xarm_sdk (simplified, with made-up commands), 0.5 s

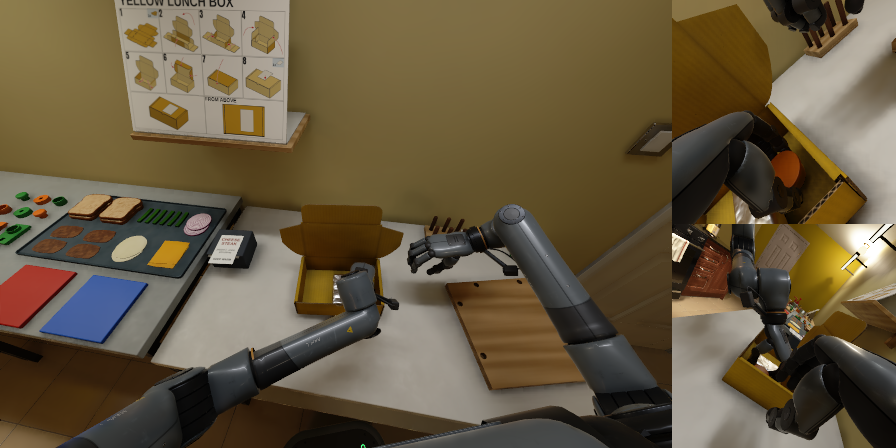R 460 -299 943, 6 34 -94, 19 92 34, 34, tips 17 21 123, 26 72 124, 6 72 124, -15 72 121. L 480 -151 837, 4 -2 -100, -93 38 -4, 38, tips 16 -17 123, 26 -71 125, 6 -71 125, -14 -65 121. Base. Camera 129 -12 1503, 68 -10 -72, -15 -99 0
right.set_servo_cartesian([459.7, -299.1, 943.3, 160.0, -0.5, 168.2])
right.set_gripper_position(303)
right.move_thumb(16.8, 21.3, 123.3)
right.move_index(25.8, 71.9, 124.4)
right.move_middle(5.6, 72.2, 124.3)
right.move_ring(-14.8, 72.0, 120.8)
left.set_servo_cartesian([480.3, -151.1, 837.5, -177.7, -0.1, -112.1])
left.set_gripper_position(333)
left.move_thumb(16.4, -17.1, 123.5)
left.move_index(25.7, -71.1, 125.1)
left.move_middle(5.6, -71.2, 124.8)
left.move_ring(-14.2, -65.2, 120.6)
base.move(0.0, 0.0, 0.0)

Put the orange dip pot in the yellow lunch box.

right.set_servo_cartesian([459.9, -299.0, 943.1, 160.0, -0.5, 168.2])
right.set_gripper_position(304)
right.move_thumb(16.9, 20.7, 123.3)
right.move_index(25.8, 71.5, 124.5)
right.move_middle(5.6, 71.4, 124.5)
right.move_ring(-14.9, 72.1, 120.8)
left.set_servo_cartesian([480.7, -150.9, 822.1, -177.7, -0.1, -112.1])
left.set_gripper_position(205)
left.move_thumb(17.4, -27.7, 122.3)
left.move_index(24.7, -64.2, 123.9)
left.move_middle(5.6, -67.6, 123.8)
left.move_ring(-14.4, -65.1, 120.7)
